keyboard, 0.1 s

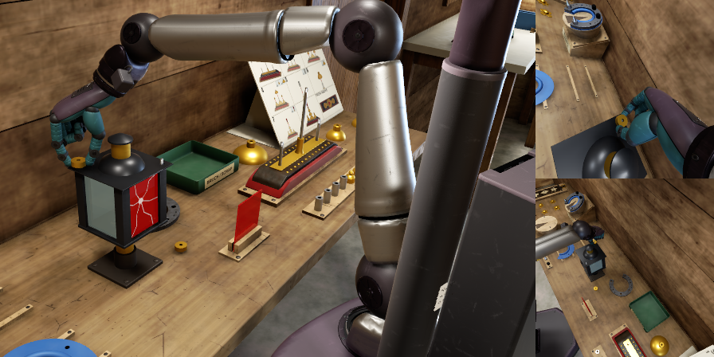R -287 435 857, 0 100 0, -99 0 -14, 9, tips 14 30 124, 15 63 126, 7 45 62, -10 43 56, -22 42 51. Camera 665, 4 46 89, 100 -8 0

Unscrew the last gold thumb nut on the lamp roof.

> thumb 0 -20 6 index -3 22 7
